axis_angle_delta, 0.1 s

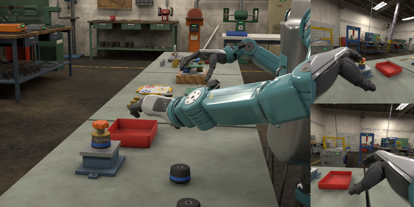R 399 -331 210, 46 60 -66, 89 -28 36, 89, tips 15 -5 124, 21 98 126, 4 99 125. L 434 193 175, 15 -80 -58, -95 4 -30, 89, tips 15 5 124, 21 -98 126, 4 -99 125. Base. Camera 240 1224 459, 19 -96 -23, -98 -19 1

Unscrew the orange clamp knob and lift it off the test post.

right position: 2.9 3.7 -0.7; rotation: 0.53 0.78 0.33 3.0; gripper: 7.9; thumb: 0.0 0.5 0.1; index: 0.0 -0.2 0.0; middle: 0.0 -0.1 0.0
left position: 2.2 -1.0 0.1; rotation: 0.70 0.30 0.64 9.3; gripper: 7.9; thumb: 0.0 -0.5 0.1; index: 0.0 0.2 0.0; middle: 0.0 0.1 0.0
